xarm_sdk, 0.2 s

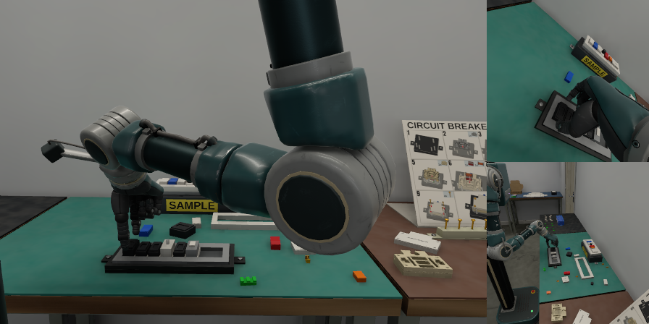R 366 20 51, 0 2 -100, 100 0 0, 29, tips 15 16 125, 15 76 125, 6 45 64, -10 41 57, -22 41 52. Base. Camera -224 -176 309, 98 -1 -19, -1 -100 2
arm.set_servo_cartesian([365.6, 19.8, 51.0, 179.8, -1.2, 90.2])
arm.set_gripper_position(260)
arm.move_thumb(15.4, 15.9, 124.6)
arm.move_index(14.9, 75.9, 125.3)
arm.move_middle(6.2, 44.6, 63.6)
arm.move_ring(-9.9, 41.4, 56.8)
arm.move_little(-21.9, 41.2, 51.8)
base.move(0.0, 0.0, 0.0)

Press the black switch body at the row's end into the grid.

arm.set_servo_cartesian([378.8, 20.2, 57.3, 179.8, -0.9, 90.2])
arm.set_gripper_position(269)
arm.move_thumb(15.5, 14.0, 124.5)
arm.move_index(15.0, 77.7, 125.3)
arm.move_middle(6.2, 43.0, 70.9)
arm.move_ring(-9.9, 40.3, 62.4)
arm.move_little(-21.7, 41.1, 54.8)
base.move(-0.1, 0.0, 0.0)
